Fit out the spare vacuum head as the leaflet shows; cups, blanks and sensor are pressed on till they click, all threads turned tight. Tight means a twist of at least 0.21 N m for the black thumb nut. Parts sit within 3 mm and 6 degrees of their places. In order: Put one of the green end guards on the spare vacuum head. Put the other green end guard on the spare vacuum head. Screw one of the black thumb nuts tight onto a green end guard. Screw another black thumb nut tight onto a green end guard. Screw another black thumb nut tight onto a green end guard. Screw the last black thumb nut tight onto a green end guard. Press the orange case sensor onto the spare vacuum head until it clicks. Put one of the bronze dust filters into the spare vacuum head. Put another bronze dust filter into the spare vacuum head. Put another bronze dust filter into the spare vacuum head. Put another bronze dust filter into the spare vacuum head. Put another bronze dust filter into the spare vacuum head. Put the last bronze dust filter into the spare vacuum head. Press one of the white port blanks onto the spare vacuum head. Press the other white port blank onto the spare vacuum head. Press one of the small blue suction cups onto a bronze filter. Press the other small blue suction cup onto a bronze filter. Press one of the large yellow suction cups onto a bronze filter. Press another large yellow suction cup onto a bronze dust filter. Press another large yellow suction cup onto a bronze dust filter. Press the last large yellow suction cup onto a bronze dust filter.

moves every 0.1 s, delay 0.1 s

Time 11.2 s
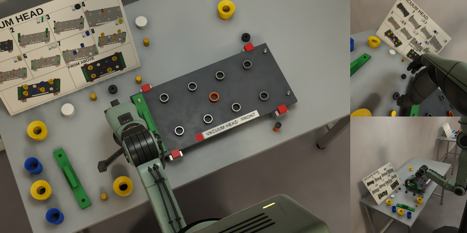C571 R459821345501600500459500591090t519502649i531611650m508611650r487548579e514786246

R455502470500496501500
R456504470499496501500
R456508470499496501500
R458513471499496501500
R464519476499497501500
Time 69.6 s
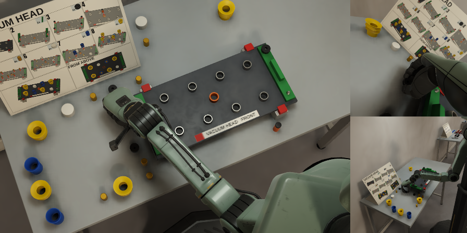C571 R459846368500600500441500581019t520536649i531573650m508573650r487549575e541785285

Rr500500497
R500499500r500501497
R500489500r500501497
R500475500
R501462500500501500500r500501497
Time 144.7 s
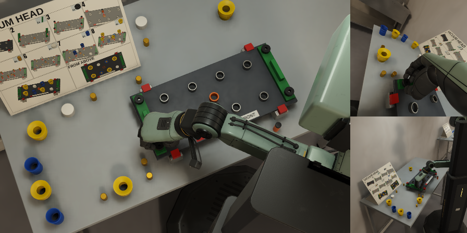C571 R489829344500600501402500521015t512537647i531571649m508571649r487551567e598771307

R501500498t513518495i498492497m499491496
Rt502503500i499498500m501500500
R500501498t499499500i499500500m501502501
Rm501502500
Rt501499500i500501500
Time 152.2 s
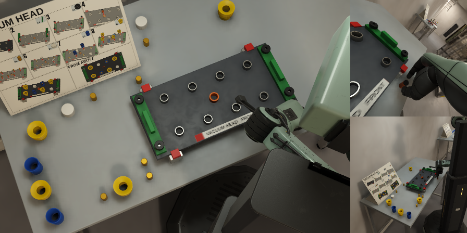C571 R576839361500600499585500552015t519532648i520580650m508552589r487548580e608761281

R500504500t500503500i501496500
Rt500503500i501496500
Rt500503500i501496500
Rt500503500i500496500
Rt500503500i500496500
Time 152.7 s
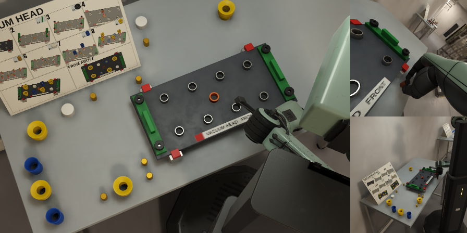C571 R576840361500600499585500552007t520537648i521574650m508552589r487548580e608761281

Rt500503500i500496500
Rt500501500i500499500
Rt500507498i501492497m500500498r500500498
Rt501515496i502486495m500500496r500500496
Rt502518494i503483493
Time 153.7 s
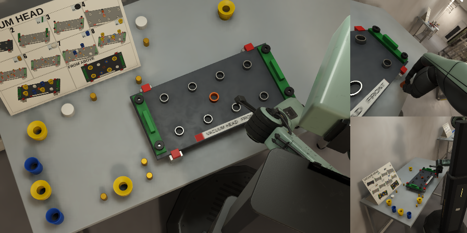C571 R574831362500600500581500558003t519540648i522571650m508553581r487549572e611760280

R472463512500486500500t503517495m500500496r500501497
R462469516500486500500
R455478519500486500500m500501497r500501497
R451485520500485500500
R449491520499485500500
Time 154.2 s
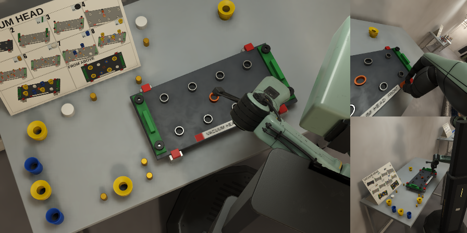C571 R553816371500600500563499578003t519540648i522570650m508554576r487550568e607766294

R450495520499486500500t504517495r499502499
R454502518500487501500
R459508516500488501500
R472512511500490501500
R486515506500493501500
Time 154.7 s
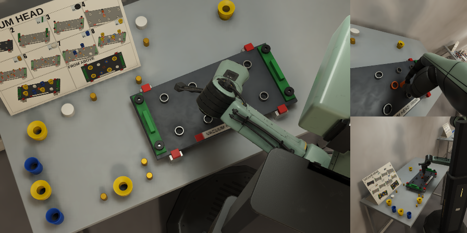C571 R530818380501600499543500591004t520539648i522570650m508554576r486552567e593772306

R496511502
hold
R501501499501500501500
hold
hold
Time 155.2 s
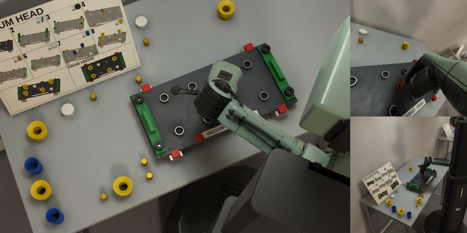C571 R529821381500600500540500592004t520539648i522570650m508554576r486552567e593772306

R501502500
R501504500t504526491i504475490
R500506500t505529489i505472488
R500508500t505530488i506471487
R500509500
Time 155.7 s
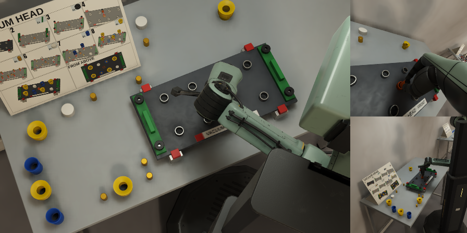C571 R529824381500600500540500592003t520540648i521570650m508554576r486552567e594772305

R500509500
R500510500
R500510500
R501510500
R501513499
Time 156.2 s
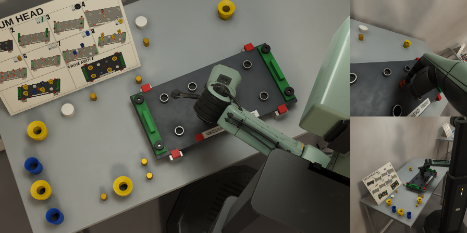C571 R529827381499600501540500592003t520540648i521570650m508554576r486552567e594772305

R501513499t504529489
R501511500
R501506500
R501501500
R501499500
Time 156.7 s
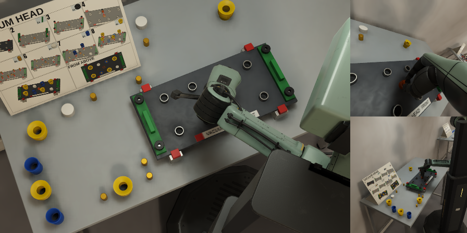C571 R529827381500600500540500592003t519540648i521570650m508554576r486552567e594772305

R501498500
hold
R501498500
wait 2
Rt502516495i503485495
R501499500t500501500i500500501
Rt500499500i500501500
hold
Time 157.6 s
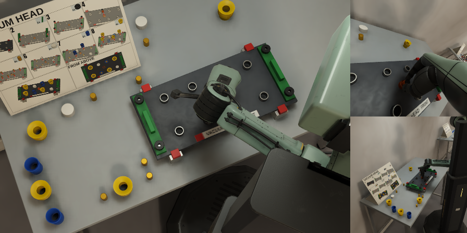C571 R529827381500600500540500592005t520538649i522571651m508554576r486552567e594772305

Rt500500499i500500499
Rt500500499i500501499
R500499500t500496500i499505500m500500501r500500501
R500496499500499500500t500492500i498510500m500501504r500498505
R497488499500496500500t500490500i498512500m500500506r501497508
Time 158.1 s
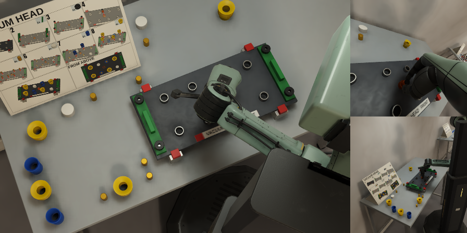C571 R529827381500600500540500592011t520535648i521575650m508554577r486552568e594772305

R493480498500491500500t500493500m500499509r501497508
R483479496500487500500r500499506
R474482493500484500500m499500503r500499504
R469487490500482500500m499500503r500500503
R467491489499482500500
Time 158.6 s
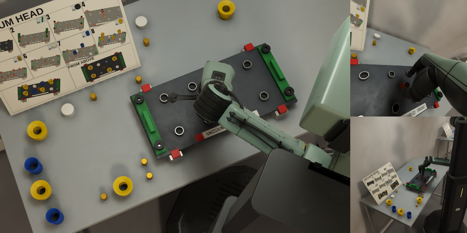C571 R520817378500600501519499598024t519526648i520586649m508553586r486548578e594772308

R467495487499483500500r500500501
R467498485500482501500m500500502
R468499484500482501500
R469500482499483501500
R470501480499482501500
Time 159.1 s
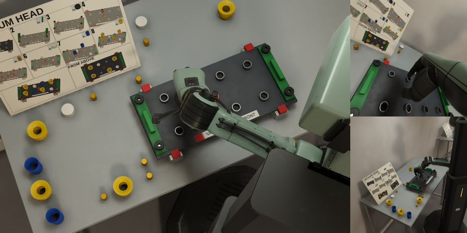C571 R502815371501600501485499599024t519526648i520586649m508552589r487548580e590773312

R471502478499482500500
R473504476499483500500
R475505475500483501500
R479506473500482501500
R481508471499482501500
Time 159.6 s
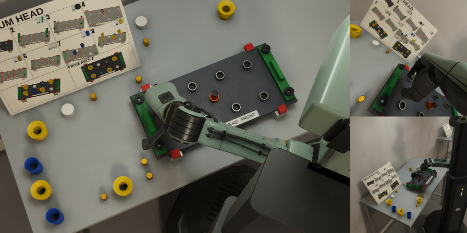C571 R487817358501600501453499588024t520526648i520586649m508552589r487548580e588773315

R484510469499482501500
R487513469499482501500
R490517470499482501500
R493521472499483500500
R496526478499483500500
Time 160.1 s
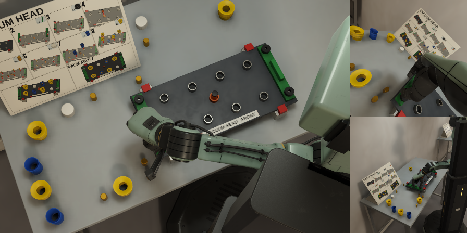C571 R479824341500600501426500567024t520526648i520586649m508552589r487548580e590773317

R498529484499484501500
R500526491499488501500
R501519497499492501500
R501510499499496501500
hold
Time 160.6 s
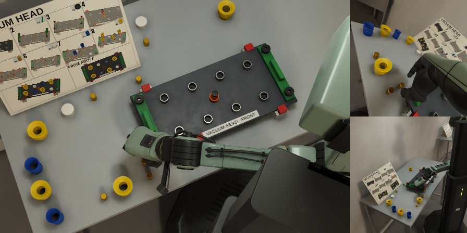C571 R478836335500600501412500548024t520526648i520586649m508552589r487548580e592773316

hold
R500500501
R500501501t500501500
R500505500t500504500i500497500
R500508500
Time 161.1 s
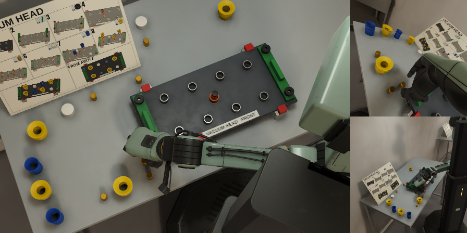C571 R478837335500600500412500548023t520527648i520586649m508552589r487548580e592773316

R500510500t500504500
R500510500t500503500i501497500
R500509500t500503500
R500506500i500497500
R500503500t500503500i500497500
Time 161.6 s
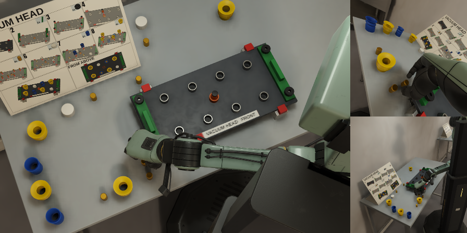C571 R478842335500600500412500548016t520532648i521582650m508552589r487548580e591773316

hold
Rt500503500i500497500
Rt500503500i500497500
Ri500497500
Rt499503500i500497500
Rt499503500i500497500
Ri500497500
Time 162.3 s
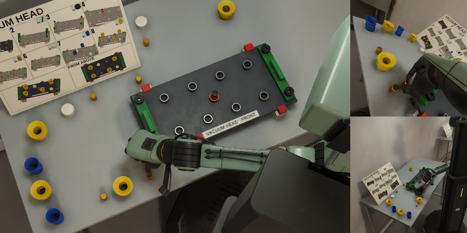C571 R478842335500600500412500548007t519538648i521576650m508552590r487548580e591773316

Rt500503500i500496500
Rt500503500
R500498500t500501500i500499500
R501490500t501506498i501494498m500500498r500500498
R501480500t501511497i502489497m500500496r500500496
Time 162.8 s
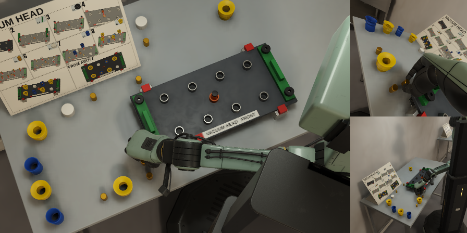C571 R478841335500600500412500548005t519540649i521574650m508553589r487548579e592773316

R503469502500501499500t501511496i502489496
R506462505500502499500t501512497i502488497m500500496r500500496
R512459509500502500500m500500496r500500497
R518461514500502500500m500500496r500500497
R525468520500502499500m500500496r500501497
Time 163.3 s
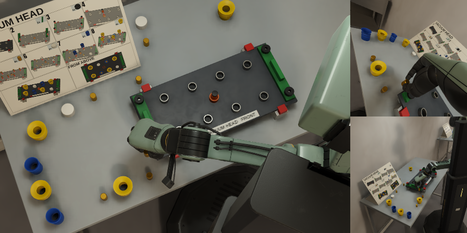C571 R483821339499600500414499551003t520541648i522573650m508553583r487548573e596772314

R531477525500502499500
R534487527500503500500m500500496r500501497
R534497527
R528510523500502499500m500500497r500501497
R520520516m500501498
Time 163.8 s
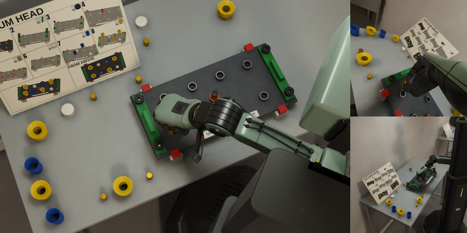C571 R500816352500600499416500554003t520541648i522573650m508553577r486550569e605768302

R511522509501501499500
R504518504501501500500m500501499r500501499
R501510501
hold
hold
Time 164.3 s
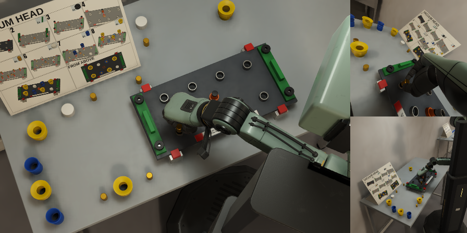C571 R503823355500600500417500555004t520541648i522573650m508554576r486551567e606767300

R500500500
R500501500
R500502500
R500504500
R500505501
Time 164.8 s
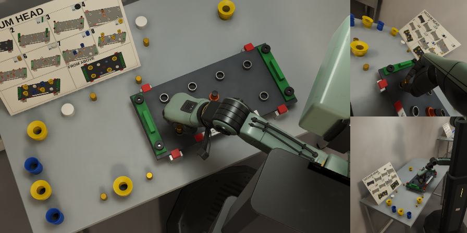C571 R503825355500600500417500555004t520541648i522573650m508554576r486551567e606767300

R500506501
R500507500
R500508500
R500508500
R500506500500501500500
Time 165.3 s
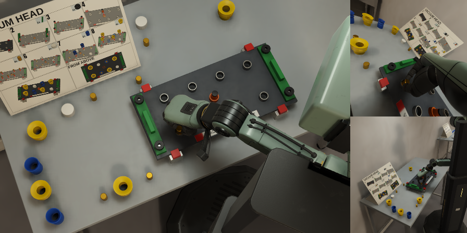C571 R503829355500600500417500555004t520541648i522573650m508554576r486551567e606768300

R500503500
R500502500500500500500
hold
hold
R500502500t501506498i501494498
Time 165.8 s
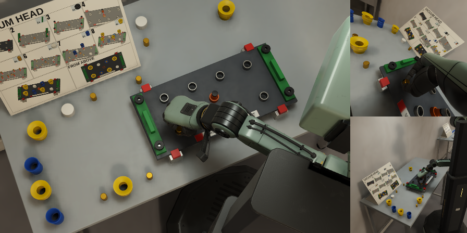C571 R503829355500600500417500556004t520541648i522573650m508554576r486551567e606768300

Rt500501500i500499500
R500502500t500499500i500501500
hold
Ri500501500
Rt500499500i500501500
R500500500t500496500i499505500
R500497500500499500500t500491500i498509500m500498504r500498505
